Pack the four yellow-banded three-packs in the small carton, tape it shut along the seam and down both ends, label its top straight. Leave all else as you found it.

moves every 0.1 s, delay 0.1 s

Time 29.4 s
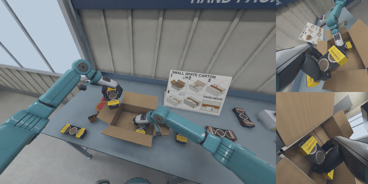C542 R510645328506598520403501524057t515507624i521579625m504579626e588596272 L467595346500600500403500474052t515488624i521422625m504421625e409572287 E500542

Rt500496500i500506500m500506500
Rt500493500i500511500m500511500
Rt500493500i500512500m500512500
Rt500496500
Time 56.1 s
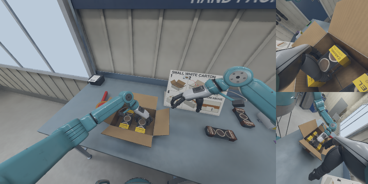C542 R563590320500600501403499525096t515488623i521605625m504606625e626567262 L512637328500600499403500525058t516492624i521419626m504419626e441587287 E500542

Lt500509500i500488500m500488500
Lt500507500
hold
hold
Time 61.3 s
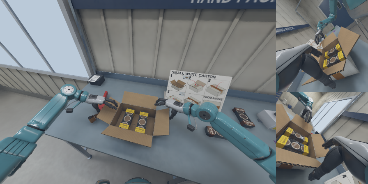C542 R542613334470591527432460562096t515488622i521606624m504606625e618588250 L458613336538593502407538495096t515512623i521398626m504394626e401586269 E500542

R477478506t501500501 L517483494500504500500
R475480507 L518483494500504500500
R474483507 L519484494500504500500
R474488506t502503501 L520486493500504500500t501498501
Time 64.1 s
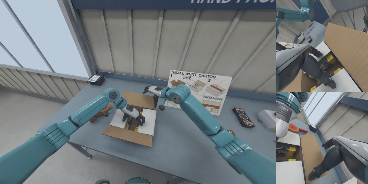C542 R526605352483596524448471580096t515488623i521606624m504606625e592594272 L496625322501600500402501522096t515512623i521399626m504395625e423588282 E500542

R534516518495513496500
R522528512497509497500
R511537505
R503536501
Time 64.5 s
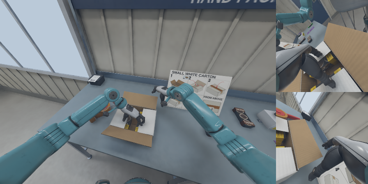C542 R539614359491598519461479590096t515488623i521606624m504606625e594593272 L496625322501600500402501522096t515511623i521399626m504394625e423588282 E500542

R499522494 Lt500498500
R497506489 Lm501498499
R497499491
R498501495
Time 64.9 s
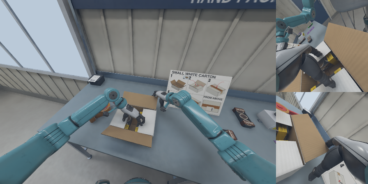C542 R538621356491598520461478590096t515488623i520608623m504606625e593596268 L496625322501600500402501522096t516511623i521399626m505393625e423588282 E500542

hold
Ri502497501 Lt500498500m499499501
Ri502496502
Lm499500501
R498501498i503496502 Lt500497500m499500500
R498495492499496499500
R497487485499493499500i503496502 Lt499497500
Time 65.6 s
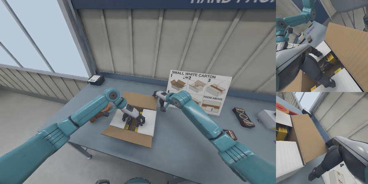C542 R538620356491598520462478590096t515488623i520607624m504606625e593596268 L496625322501600500403501522096t516510623i521399626m505393625e423588282 E500542

R497484479499491500500 Lt499497501m499501500
R496485475499490500500 Lt499498501
R495486473500490499500
R495487471500491499500
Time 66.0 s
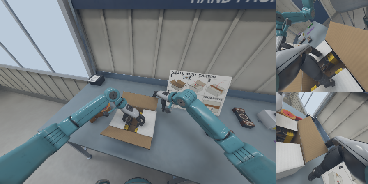C542 R538614349489598518453479586096t515488623i521604625m504606625e598594266 L497625322501600500403501522096t516508623i521399626m504393625e423588282 E500542

R495491471499491500500
R496495473499491500500i501501500 Lt499499500m499501501
R497499475500491500500
R497503477500491500500i500502499
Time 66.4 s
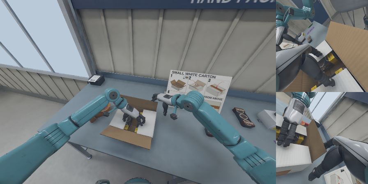C542 R536610337488598517443479579096t515488623i522603625m504606625e604593263 L497625322502600500403502522096t516508623i521399626m504393625e423588282 E500542

R497508479500491500500i500501500
R497512481500491500500i499501500 Lt499499500m499502500
R498516484500491500500
R499520486499491500500 L499500501
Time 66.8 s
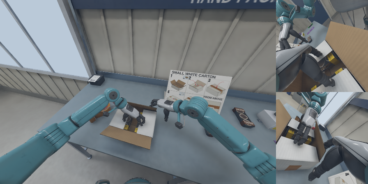C542 R534613329486598516433479571096t515488623i521607624m504606625e608593257 L497625322502600500403502522096t516508623i521398626m504393626e423588282 E500542

R499524488499492500500 L499485501m500501500
R499526491499495499500 L499465500
R500525494499497499500i502497501 L495454495t500501500
R500521498 L491455486500501500500t500504500m501500500
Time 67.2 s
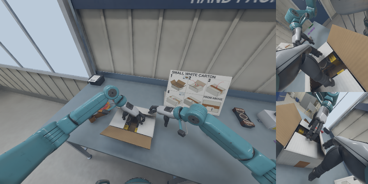C542 R534621323483597515427478564096t515488623i521607624m504606625e610593253 L496619322501600500402501522096t515507623i521398626m503394625e422586284 E500542

R501515499i501497501 L484467475500502500500t500504500m501499500
R501508500i500498501 L478482464499503500500t500503500
Ri499499500 L474492457499504501500
L474497454499504501500
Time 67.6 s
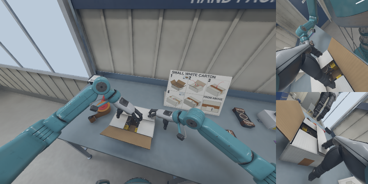C542 R533626322483597514426477563096t515488623i523605625m504607625e610594251 L490604312502600500403501524096t515512623i521398626m504394625e414583282 E500542

Ri499499500 L474499454499504501500
L474502456499504501500
Rm500498500 L479513465499503500500
Ri499499500 L486526477499502500500
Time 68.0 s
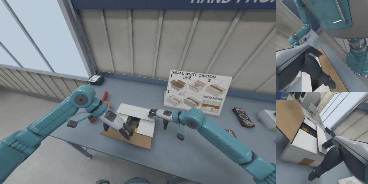C542 R534626322483597514426477563096t515488623i522605624m504608625e610594251 L479604293500600501405500530096t515512623i521398625m504394625e401584271 E500542

Rm501498500 L493535488
Rm501497501 L498537496500501500500
L501525504
L503508511
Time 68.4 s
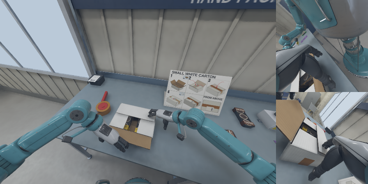C542 R534626322483597514426478563096t515488623i521606624m504608625e610594251 L475616287500600500405500532096t515512623i521398625m504394625e396587261 E500542

Ri499499500 L504492517
Ri499498500m501496501 L505483519
Ri499497501 L506480523
Ri500495501 L506482526m498501500
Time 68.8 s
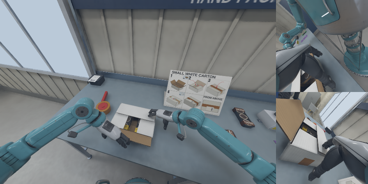C542 R534626323483597515426478563096t515488623i521605624m504608625e610594251 L477615292500600500405500532096t515512623i521398625m505393625e399587266 E500542

Ri500493502 L507484529
Ri500493502m500496501 L508486531
Ri500491503m500496501 L508489530m498501500
Ri500491502m500496501 L508493529
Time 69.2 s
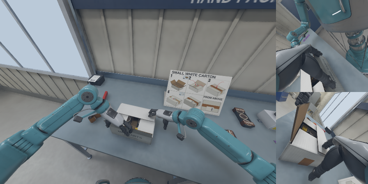C542 R533626323483597515426477563096t515488623i520602624m504607625e610594251 L480608304500600500405500532096t515512623i521398625m505394625e405584275 E500542

Ri500490502 L507497528m498500500
L507501528
Ri501492502 L507507526
Rm500499500 L506512524m497500500
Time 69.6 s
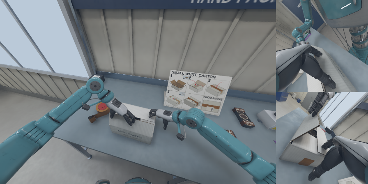C542 R533626323483597514426478563096t515488623i520598626m504604626e610594251 L483607315500600500405500532096t515512623i521398625m505394625e412582282 E500542

L505517521
Ri501493501m500502500 L505520519
Rm500503499 L504523516
L503524513
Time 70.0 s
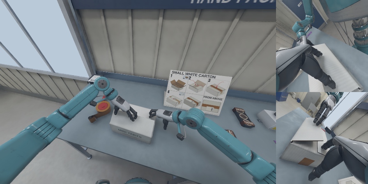C542 R534626323483598514426478563096t515488623i521596627m504604626e610594251 L485613324501600500405501533096t515512623i521398625m505393625e417582285 E500542

Ri500495501 L502524508
L501522504
Ri500496501 L500515501m498502501
hold
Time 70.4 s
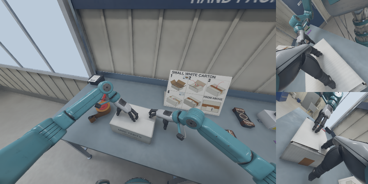C542 R534626323483598514426478563096t515488623i521596627m504606625e610594251 L486622328501600500405501532096t515512623i521398625m503392625e420584285 E500542

hold
R501484501 L500486500m499503501
R501465501i501497500 L500469500
R501454501i501498500 L500459500
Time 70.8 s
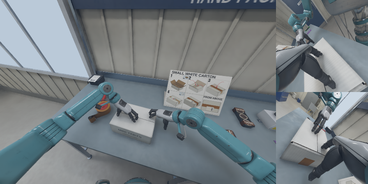C542 R534624322483598514426478563096t515488623i521595627m504606625e611594252 L486621328501600500405501532096t515512623i521398625m503393625e420583285 E500542

R500453500i501500500 L500459499m500501500
R500452501i500506499 L500459500
R500451501i500511498 L500462500m501499500
R500449501i500511498 L500475500
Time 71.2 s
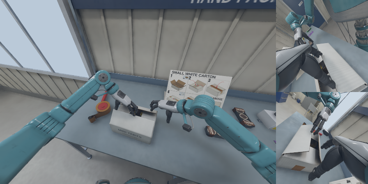C542 R534604323484598514426479563096t515488623i521595627m504606625e612588259 L486604328500600501405500532096t515512623i521398625m502395626e420577289 E500542

R499452500e495485525 Lm501499500
R500469500
hold
R500499500 Li500496499
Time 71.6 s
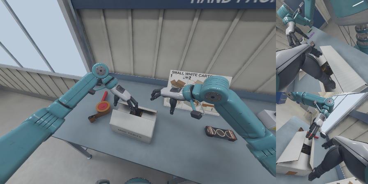C542 R534586323484598514426479563096t515488623i521604625m504606625e611582268 L486598328500600500405500532096t515512623i521398625m504394626e420575290 E500542

hold
hold
hold
R500500500 B500500501
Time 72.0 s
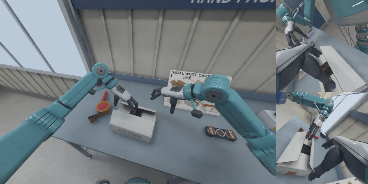C542 R534586323484598514426479563096t515488623i521603625m504606625e611582268 L486598328500600500405500532096t515512623i521394624m504394626e420575290 E500542

B503502508
B509505520
B516509534
L498501502 B522513548
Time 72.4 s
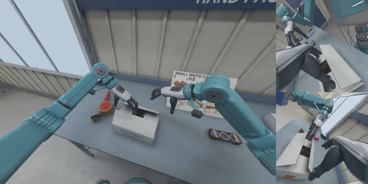C542 R534585323484598514426479563096t515488623i521603625m504606625e612582267 L486598328500600500405500532096t515512623i521394624m504394626e421575291 E500542

B527516558
B529518565
B531519570
B531520572
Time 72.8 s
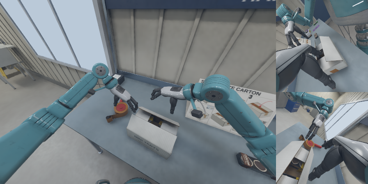C542 R534586323484598514426479563096t515488623i521603625m504606625e613582264 L486598328500600500405500532096t515512623i521394624m504394626e422575291 E500542

B531519570
B529518564
B525516557
B520513547
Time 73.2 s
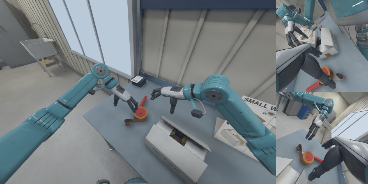C542 R534586322484598513426479563096t515488623i521603625m504606625e613582264 L486598328500600500405500532096t515512623i521394624m504394626e422575290 E500542

B515509534
B509505520
hold
hold
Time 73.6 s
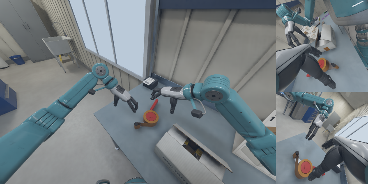C542 R534586322484598513426479563096t515488623i521603625m504606625e611582268 L486598328501600500405501532096t515512623i521394624m504394626e420575290 E500542

hold
hold
hold
hold
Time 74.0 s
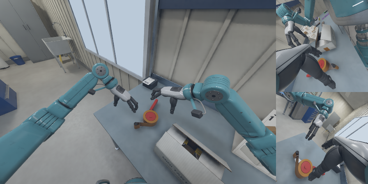C542 R534586323484598514426479563096t515488623i521603625m504606625e611582268 L486598328500600500405500532096t515512623i521394624m504394626e420575290 E500542

hold
hold
hold
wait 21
R498511505500493499500
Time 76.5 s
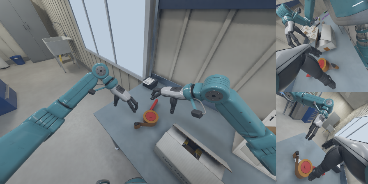C542 R534586323484598514426479563096t515488623i521603625m504606625e611582268 L486598328500600500405500532096t515512623i521394624m504394626e420575290 E500542

R496523510499485497500
R495529513499481496500
R495528514499481496500
R495528513499482497500
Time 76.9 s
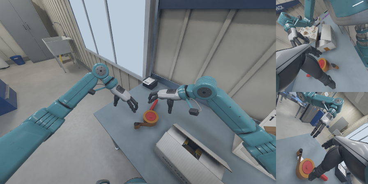C542 R532595326486599509413483546096t515488623i521603625m504606625e609583270 L486598328500600500405500532096t515512623i521394624m504394626e420575290 E500542

R495528512499482497500
R495527513500482497500
R495528513500482496500
R495528513500481496500
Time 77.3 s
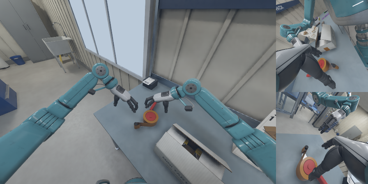C542 R530606332488599504403487522096t515488623i521603625m504606625e604584274 L486598328500600500405500532096t515512623i521394624m504394626e420575290 E500542

R495528512499481496500
R494527512499482496500
R494527512500482496500
R495528513500482496500
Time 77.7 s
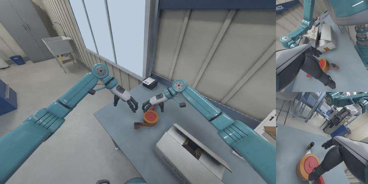C542 R528618337493600500400493495096t515488623i521603625m504606625e594583281 L486598328500600500405500532096t515512623i521394624m504394626e420575290 E500542

R496526512500483497500
R497516508500489498500
hold
hold
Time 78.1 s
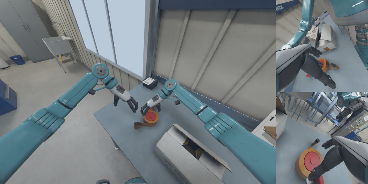C542 R527627341496600499403496475096t515488623i521603625m504606625e583580288 L486598328500600500405500532096t515512623i521394624m504394626e420575290 E500542

hold
hold
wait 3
Rt500499500i500504499
Rt501494498i500510496m500504499
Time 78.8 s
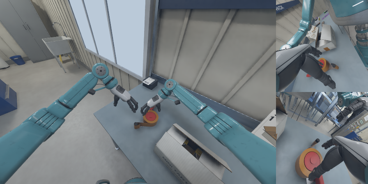C542 R527627341497600499403497476096t515488623i521603625m504606625e583580288 L486598328500600500405500532096t515512623i521394624m504394626e420575290 E500542

Rt500486493i500517491m500512494
Rt500481488i500519487m500519488
Rt502482486i500516486m500519486
Rt500489489i500510489m500512489
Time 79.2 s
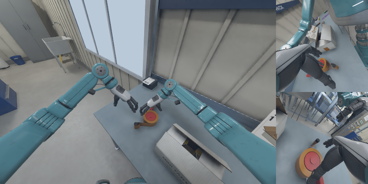C542 R527627341497600499403497476096t515475617i521619618m504618619e583580288 L486598328500600500405500532096t515512623i521394624m504394626e420575290 E500542

Rt500495494m500506494
Rt499498498
hold
R500506500t500504505i500496505m500495505
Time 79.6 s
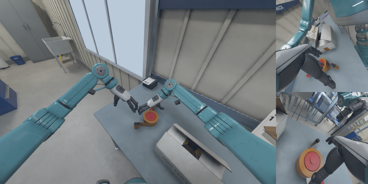C542 R527627341497600499403497476096t516464606i522629607m504630608e583580288 L486598328500600500405500532096t515512623i521394624m504394626e420575290 E500542

R500518500t500510508i500490509m500489509
R500528499t500508507i500498501m500499500
R499530500t500512507i499491504m500496501
R500526500t500499499i500495503m500496503
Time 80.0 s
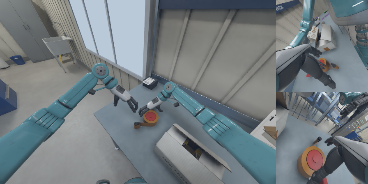C542 R527633341497600499403497476096t515471613i521623613m504623614e582582288 L486598328500600500405500532096t515512623i521394624m504394626e420575290 E500542

R500520500t500499499i500498503m500497504
R500513499i500499502m500497504
R500506500t500501501m500498502
Rt500502501
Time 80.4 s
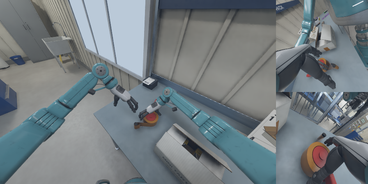C542 R527642341497600499403496476096t515473614i521620615m504621617e579584287 L486598328500600500405500532096t515512623i521394624m504394626e420575290 E500542

Rt500510505i500491504m500494502
Rt500501500i500499500m500499500
Rt493498500i500493505m500492507
Rt483501500i500484506m500484505
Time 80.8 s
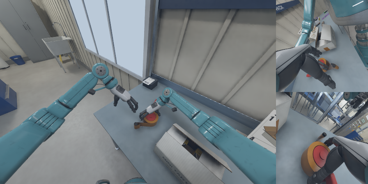C542 R527642341497600499403497476096t515479618i521614618m504616619e578584287 L486598328500600500405500532096t515512623i521394624m504394626e420575290 E500542

Rt484513504i501478506m500479504
Rt491520505i500478505m500478502
Rt500527506i500497502m500481501
Rt504541508i499484502m500480500
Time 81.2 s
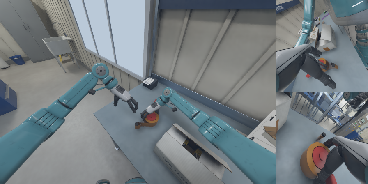C542 R527642341497600499403497476096t499481618i522600624m504599624e578584287 L486598328500600500405500532096t515512623i521394624m504394626e420575290 E500542

Rt505540507i499477501m500478498
Rt506538506
hold
hold
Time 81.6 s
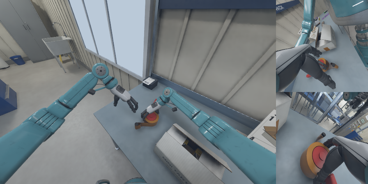C542 R527642341496600499403496476096t500484619i522600624m504599625e579584287 L486598328500600500405500532096t515512623i521394624m504394626e420575290 E500542

R500495499t505539506
R499487499t504539506
R499477500
R500470501
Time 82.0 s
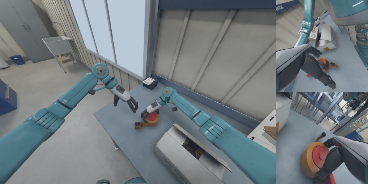C542 R527640340497600499403497476096t502484620i523601624m504600625e579584287 L486598328500600500405500532096t515512623i521394624m504394626e420575290 E500542

R500466500
R500467500
R499479500
hold
